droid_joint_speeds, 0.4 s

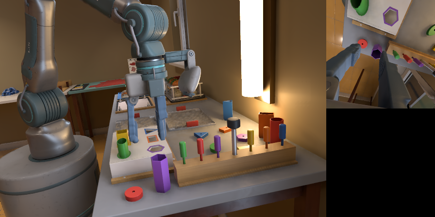R joints 53 17 106 0 57 44, 331 -393 137, 0 1 -100, 99 -11 0, 50. Torso joints 105. Base. Camera 197 -886 336, 28 92 -26, 94 -32 -11

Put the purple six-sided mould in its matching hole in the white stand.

[0.01, 0.11, -0.10, 0.00, -0.01, -0.01, 0.44, 0.000, 0.000, 0.000, 0.000]
